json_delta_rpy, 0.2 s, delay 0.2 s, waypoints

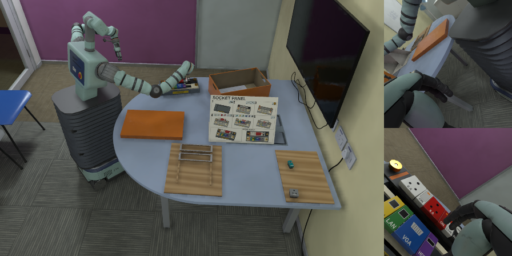R 624 -327 101, 2 -1 -100, 49 87 0, 56, tips 13 5 105, 20 74 106, 6 73 105. L 380 223 129, 0 -1 -100, 17 99 -1, 54, tips 13 -6 104, 20 -72 106, 5 -73 105. Base. Camera -564 -1851 1419, 47 56 -68, 78 -63 2

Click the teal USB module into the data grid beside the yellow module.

{"right": {"position": {"x": -2.4, "y": -1.7, "z": 1.1}, "rotation": {"roll": 0.5, "pitch": 0.1, "yaw": 0.0}, "grip": 0.69, "thumb": {"thumb_x": -0.1, "thumb_y": 0.3, "thumb_z": 0.0}, "index": {"index_x": 0.0, "index_y": -0.2, "index_z": 0.0}, "middle": {"middle_x": 0.0, "middle_y": 0.6, "middle_z": 0.9}}, "left": {"position": {"x": -2.7, "y": -0.6, "z": 1.4}, "rotation": {"roll": 0.1, "pitch": -0.2, "yaw": 0.0}, "grip": 0.67, "thumb": {"thumb_x": 0.0, "thumb_y": 0.6, "thumb_z": -0.1}, "index": {"index_x": 0.0, "index_y": 0.2, "index_z": 0.0}, "middle": {"middle_x": 0.2, "middle_y": -0.2, "middle_z": 0.0}}, "base": {"forward": -43.1, "left": -26.3, "turn_left": 0.8}}
